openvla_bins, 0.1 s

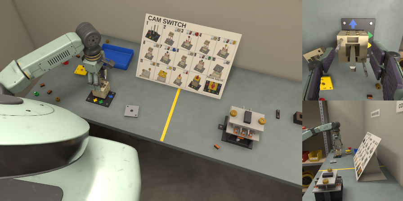R -224 -84 1032, -2 59 81, -31 76 -57, 66. Base. Camera 885, 2 -59 -80

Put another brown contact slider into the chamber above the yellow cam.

129 119 116 128 128 128 140 128 128 128
